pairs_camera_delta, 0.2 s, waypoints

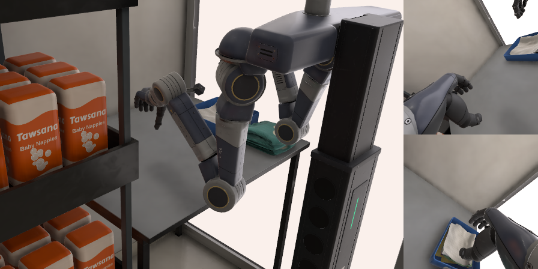R 99 -201 1622, -23 78 58, -67 -56 49, 63, tips 15 8 125, 21 86 126, 4 86 126, -13 86 122, -27 89 109. L -147 -55 1386, -18 70 69, 35 70 -62, 62, tips 15 -8 124, 21 -86 126, 4 -86 126, -13 -86 122, -28 -88 109. Base. Camera 1560, 6 -90 -44

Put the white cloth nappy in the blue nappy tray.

R: position x=+6 y=+1 z=-15 rotation rx=+1.0 ry=-0.8 rz=+0.5 grip=+8 thumb thumb_x=+0 thumb_y=-4 thumb_z=+0 index index_x=+0 index_y=+4 index_z=+0 middle middle_x=+0 middle_y=+4 middle_z=+0 ring ring_x=+1 ring_y=+4 ring_z=+0 little little_x=+0 little_y=+3 little_z=-1 | L: position x=-4 y=+1 z=-11 rotation rx=+0.6 ry=-2.1 rz=-1.0 grip=+7 thumb thumb_x=+0 thumb_y=+4 thumb_z=+0 index index_x=+0 index_y=-3 index_z=+0 middle middle_x=+0 middle_y=-3 middle_z=+0 ring ring_x=+0 ring_y=-3 ring_z=+0 little little_x=+1 little_y=-3 little_z=-1 | base forward=+0 left=+0 turn_left=+0.0
